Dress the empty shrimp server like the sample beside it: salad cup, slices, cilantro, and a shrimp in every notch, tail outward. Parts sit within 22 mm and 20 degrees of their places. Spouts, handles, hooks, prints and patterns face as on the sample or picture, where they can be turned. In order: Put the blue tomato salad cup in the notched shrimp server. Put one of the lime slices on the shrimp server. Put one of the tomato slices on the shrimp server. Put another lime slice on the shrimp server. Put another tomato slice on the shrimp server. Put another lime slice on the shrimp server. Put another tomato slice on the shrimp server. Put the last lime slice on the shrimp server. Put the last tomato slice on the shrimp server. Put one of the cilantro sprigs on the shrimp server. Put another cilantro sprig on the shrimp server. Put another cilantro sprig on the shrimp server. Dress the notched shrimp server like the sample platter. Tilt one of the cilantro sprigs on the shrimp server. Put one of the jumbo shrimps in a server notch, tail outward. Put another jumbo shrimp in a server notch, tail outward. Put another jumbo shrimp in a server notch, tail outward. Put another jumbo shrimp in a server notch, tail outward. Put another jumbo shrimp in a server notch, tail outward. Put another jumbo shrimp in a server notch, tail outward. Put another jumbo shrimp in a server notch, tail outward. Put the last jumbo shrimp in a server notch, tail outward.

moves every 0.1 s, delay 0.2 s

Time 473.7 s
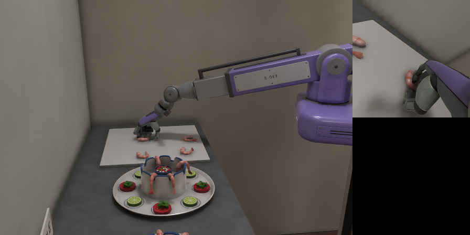C518 R467631572500600500400500509010t517527604i518568605m507537586r491532578l481532570e518575566

hold
Rt500503500i500498500
Rt500505500i500496500
hold
Ri500496500
Ri500496500
Rt501502500i501496500
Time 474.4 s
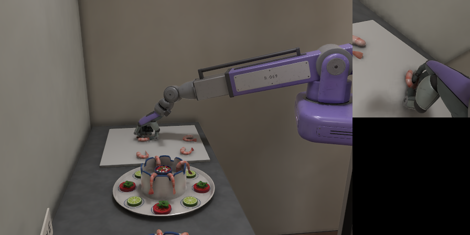C518 R467631572500600500400500509003t517532604i518563604m507537586r491532578l481532570e518575566

Ri501496500
Rt500499500i500499500
Rt500501499i500498499m500499498r500499498l501500499
Rt500503498i500497498m500498496r500499496l502499496
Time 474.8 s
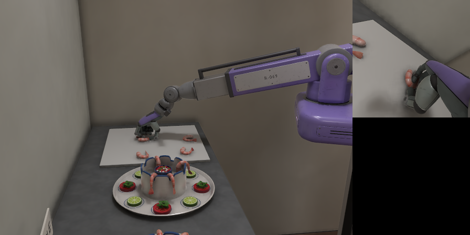C518 R467631572500600500400500509001t518532604i519561604m507537586r491532578l481532570e518575566

Rt501505498i501496498m500498496
Rm500498496r500499496l502499496
Rt500503499m500498496r500499496l501499496
Rm500499496r500499496
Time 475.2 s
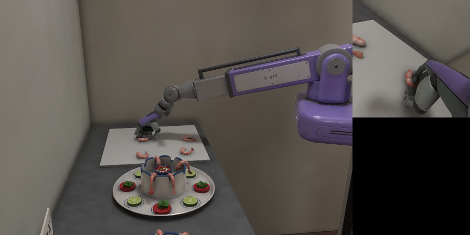C518 R467631572500600500400500509000t518534603i519560604m507535582r491531575l483531566e519575566

Rm500499496r500499496l501500497
Rm500499496r500499496l501500497
Rm500499496r500499496
Ri500496498m500499496r500499496l500501498
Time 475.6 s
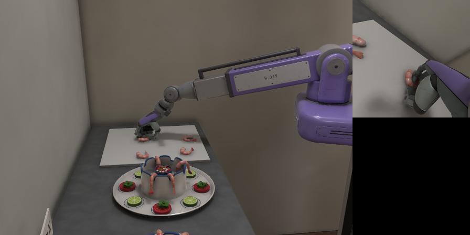C518 R467631572500600500400500509000t518535604i519560604m507533577r492529570l483530561e519575566

R501496500
R501492499
R501485494500499500500m500500499r500500497
R501480485500496500500
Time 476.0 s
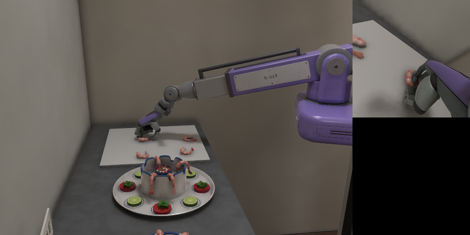C518 R467630572500600500400500509000t518535604i519560604m507532574r492528567l483531559e519574566

R502478468500490500500
R504479452500483500500t500503498i501495498r500501498
R504481441500476500500
R505483437499471500500
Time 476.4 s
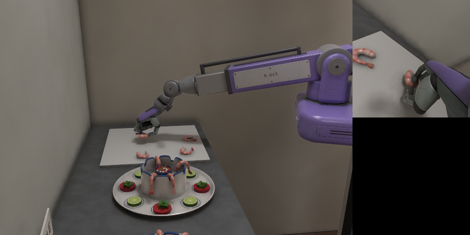C518 R467623560500600500400500496000t518535604i519560604m507532573r492529566l483531559e519567559

R505485435499468500500
R505485434499465500500
R504485435499464500500
R504485436499464500500
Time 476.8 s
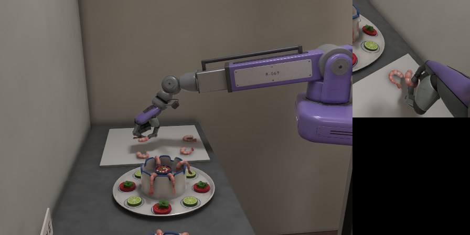C518 R469617535500600501410500456000t518535603i519560604m507532573r492529566l483531559e517562547

R504485436499464500500
R504485435499464500500
R504485436498467500500
R504486438498471500500
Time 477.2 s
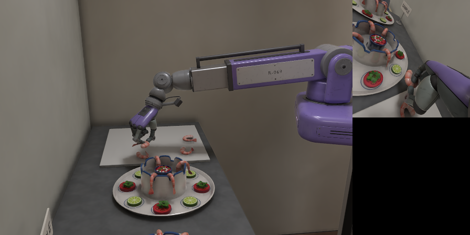C518 R471610506500600501445501416000t518535603i519560604m507532573r492529566l483531559e510558534

R504488447499477499500
R503491455499483500500
R502495467499489500500
R502498477499493500500
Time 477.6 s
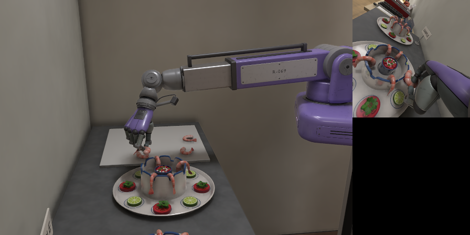C518 R472607488500600501470500405000t518535603i519560604m507532573r492529566l483531559e502554518

R502499488
hold
hold
hold
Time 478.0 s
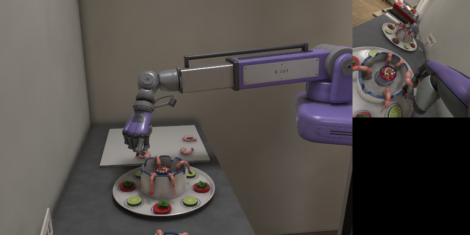C518 R472606481500600500476500403000t518535603i519560604m507532573r492529566l483531559e501554513

hold
R501506500500501500500
R501512500500502500500
R501514500500502500500
R501510501
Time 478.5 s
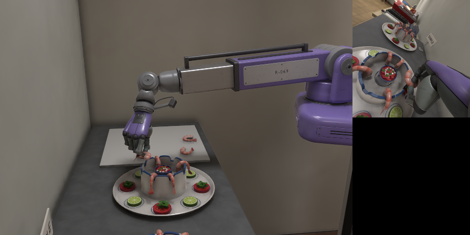C518 R472610481500600500474500403000t518535603i519560604m507532573r492529566l483531559e501556513

R501506501
hold
hold
hold
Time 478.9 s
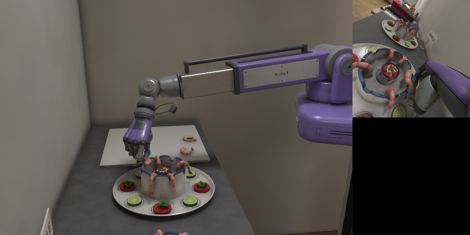C518 R472612481500600500474500404000t518535603i519560604m507532573r492529566l483531559e501559513

Rt500501500i501498499r500500499
Rt500499500i500500501r500500501l500500501
Ri500501500r499500500l499500500
Rr500500499l501500500
Rt500498500i499502500m500500502r500500501l500500502
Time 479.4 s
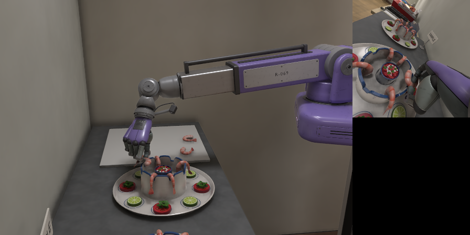C518 R472612481500600500474500404000t518535604i519560605m507532573r492529567l483531559e501559513

Rt500494502i499506501m500502508r500501506l500501504
Rt500493502i499507501m500501505r500501507l500500506
Rt500495501m500501503r499501507l501499507
Rt500498499i499504501m500501505r499501506l500501508
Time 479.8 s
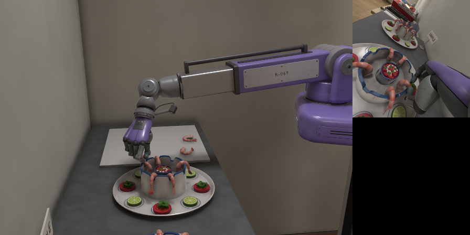C518 R472612481500600500474500404002t518531604i518563604m507533578r492529570l482532561e501559513

Ri499503501r500501503l500501502
Ri499503501m499501505r500501502l500501502
Ri499503501m499501503l500501502
Rm500501503l500500503
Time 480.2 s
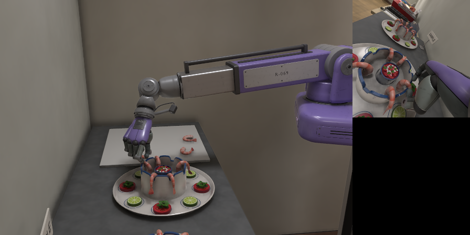C518 R472612481500600500474500404008t518528604i518567605m507534583r491531577l482532568e501559513

Ri499503501m500501502
R501498500m500502502
R501496500
R498495502500503500500
R493496504500507500500i500499500
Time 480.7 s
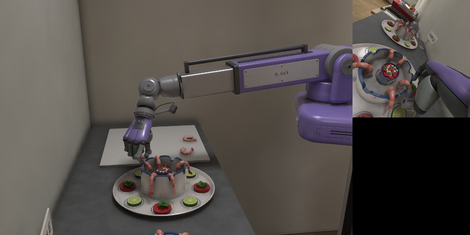C518 R472611481500600500474500404010t518528604i517570606m506536587r491531578l482532570e501558513

R489498505500510500500i500498499
R488500505500510500500
R491501504500508500500i500498500
Ri500499500
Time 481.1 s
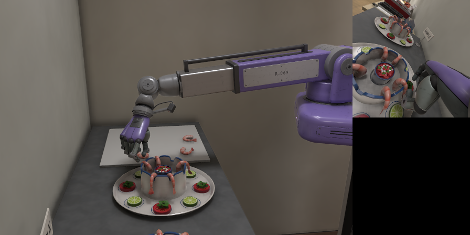C518 R468611483500600500463500407010t518528604i517569605m506536587r491531578l482532570e500558514

hold
hold
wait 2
R506507501
R510515502t500502499i501497499m500499499r500500499
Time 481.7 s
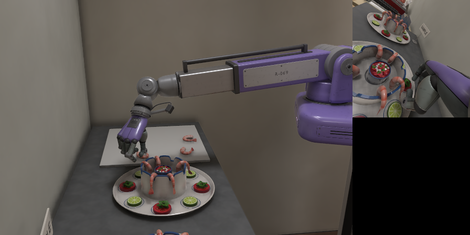C518 R467611483500600500460500408010t518528604i517568605m506536587r491531578l482532570e500558514

R509518502t500501500i500499500m499500500r500500499
R505515501i500498500m500500499
R502509501t500504499i500496498m500499498r500499497l501500499
Rt499500500i500499500m500500501r500499500l500501501
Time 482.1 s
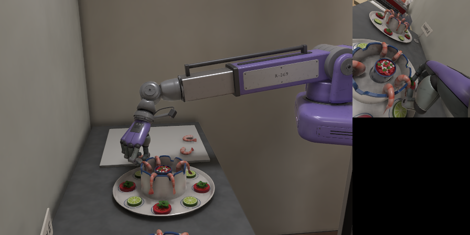C518 R470617483500600500460500408008t518529603i518567605m506536586r491531578l482532570e502564514

Rt500503499i501496499m500500499r500500499l501500500
Rt500499501i500501501m500501502r500500501l500501502
hold
Rt500501501i500498500
R500499499t500504500i500495499
Rt500505500
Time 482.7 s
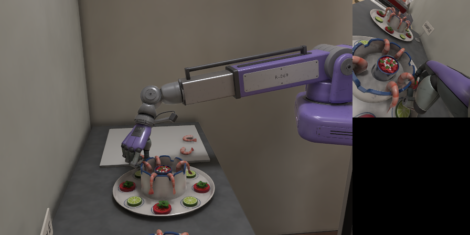C518 R470619483500600500460500408005t518530604i518565605m506536587r491531579l482532570e503564514

R500499499t500504500i501495499
R500499499i501496499
Rt500502500i501496499
R500499500t500502500i500496499
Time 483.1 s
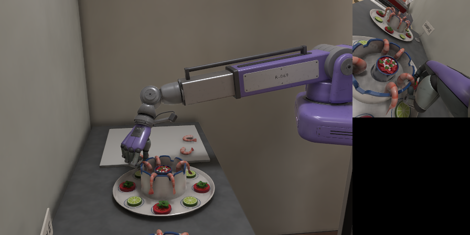C518 R470619483500600500460500408000t518535604i519558604m506536587r491531579l482533570e502564514

R499499500499498501500t500499499i500499500r500500499
R498500500497497502500t500500499m500499497r500500497l501499498
R498501501497496502500t500502498i500498499m500499496r500499496l501499497
R499501501497496501500t500503499r500499496
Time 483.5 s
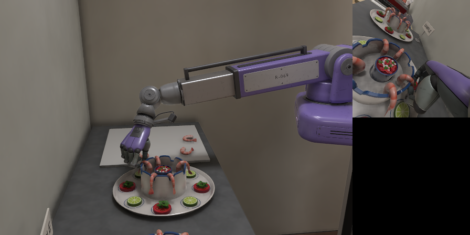C518 R469619482499600498462497407000t517535604i519557603m506536586r491531577l482532569e501565514

R500501501497496501500m500499497r500499496l501500498
R500500501497497501500t500501500
R501499501
hold
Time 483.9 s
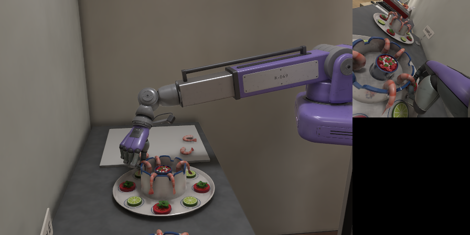C518 R468619482498600494467494406000t518537604i519556603m506535582r492530574l482532567e500567516

R501498500
hold
hold
hold
